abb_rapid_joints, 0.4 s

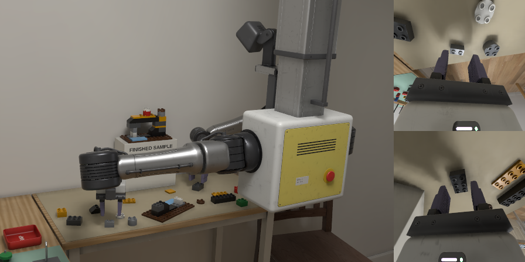R joints 91 12 -108 85 -87 73 -49, 536 8 48, 0 0 -100, -86 -52 0, 45. L joints 74 90 -90 122 82 -77 8, 354 461 57, 0 -1 -100, -42 -91 1, 43. Torso joints 421. Base. Camera -1098 1057 734, 82 -52 -24, -52 -85 5
T_ROB_R: MoveAbsJ [91.2,11.6,-107.5,84.7,-87.0,73.0,-48.7], vmax, fine, tool0;
T_ROB_R: g_MoveTo 45.0;
T_ROB_L: MoveAbsJ [74.1,89.5,-89.5,121.7,82.0,-76.8,8.2], vmax, fine, tool0;
T_ROB_L: g_MoveTo 43.3;
Set_torso [421.4];
Set_base [0.0,0.0,0.0];

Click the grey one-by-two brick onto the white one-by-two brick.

T_ROB_L: MoveAbsJ [73.1,89.2,-90.1,121.0,80.9,-75.8,8.4], vmax, fine, tool0;
Set_base [0.0,0.1,0.0];
